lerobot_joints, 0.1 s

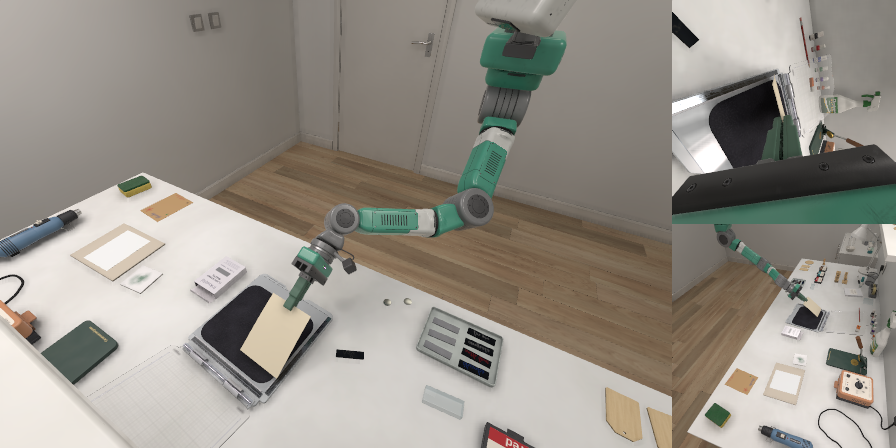R joints -8 56 64 70 -2 -58 34, 740 -255 847, 87 -7 -49, 49 -4 87, 2. Torso joints 42. Base. Camera 1055 27 1422, -67 -37 -64, -50 87 2
{"j1.pos": -8.2, "j2.pos": 56.0, "j3.pos": 64.1, "j4.pos": 70.1, "j5.pos": -1.8, "j6.pos": -58.3, "j7.pos": 33.5, "grip.pos": 1, "t1.pos": 41.6, "forward.pos": 0.0, "left.pos": 0.0, "turn_left.pos": 0.0}

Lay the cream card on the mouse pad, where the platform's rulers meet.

{"j1.pos": -5.0, "j2.pos": 56.1, "j3.pos": 63.6, "j4.pos": 63.0, "j5.pos": -3.4, "j6.pos": -54.6, "j7.pos": 33.7, "grip.pos": 1, "t1.pos": 41.6, "forward.pos": 0.0, "left.pos": -0.1, "turn_left.pos": 0.0}
